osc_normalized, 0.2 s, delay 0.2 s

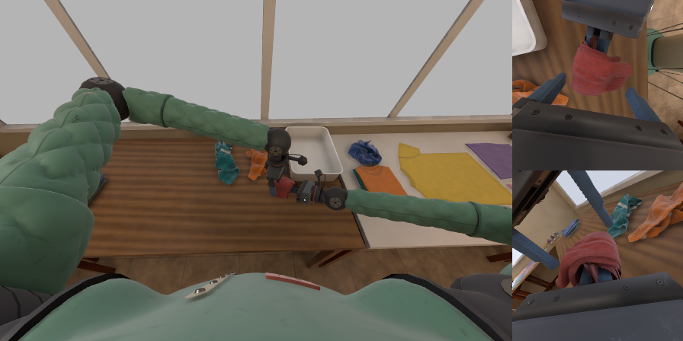R 526 -116 178, 40 89 -23, 79 -46 -41, 4. L 520 -94 217, -6 -12 -99, -91 42 0, 110. Base. Head 0 52. Camera 138 -5 794, 61 0 -79, 0 -100 0

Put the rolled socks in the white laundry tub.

[0.000, 0.000, 0.000, 0.000, 0.000, 0.000, 1.00, -0.005, -0.020, -0.094, 0.003, -0.010, -0.001, -0.91, 0.000, 0.000, 0.000, 0.000, 0.000]
